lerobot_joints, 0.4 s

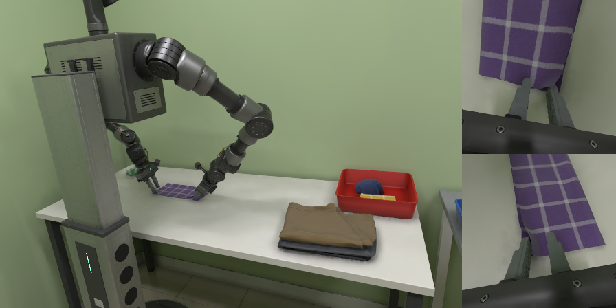R joints 46 35 -120 92 8 -8 -155, 358 -98 28, 19 69 -69, 97 0 26, 24. L joints 49 33 -113 103 -26 -48 43, 356 162 24, 25 -17 -95, -97 0 -25, 24. Torso joints 930. Base. Camera -743 -928 636, 83 48 -30, 48 -87 -8
{"right_j1.pos": 45.9, "right_j2.pos": 35.0, "right_j3.pos": -119.6, "right_j4.pos": 91.8, "right_j5.pos": 7.8, "right_j6.pos": -8.0, "right_j7.pos": -155.1, "right_grip.pos": 22, "left_j1.pos": 49.2, "left_j2.pos": 32.7, "left_j3.pos": -112.7, "left_j4.pos": 102.9, "left_j5.pos": -25.9, "left_j6.pos": -48.0, "left_j7.pos": 43.0, "left_grip.pos": 22, "t1.pos": 929.5, "forward.pos": 0.0, "left.pos": 0.0, "turn_left.pos": 0.0}

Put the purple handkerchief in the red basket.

{"right_j1.pos": 44.9, "right_j2.pos": 36.5, "right_j3.pos": -120.4, "right_j4.pos": 98.1, "right_j5.pos": 8.1, "right_j6.pos": -15.6, "right_j7.pos": -157.0, "right_grip.pos": 22, "left_j1.pos": 47.5, "left_j2.pos": 34.2, "left_j3.pos": -113.3, "left_j4.pos": 107.4, "left_j5.pos": -24.7, "left_j6.pos": -52.2, "left_j7.pos": 42.8, "left_grip.pos": 22, "t1.pos": 929.7, "forward.pos": 0.0, "left.pos": 0.0, "turn_left.pos": 0.0}
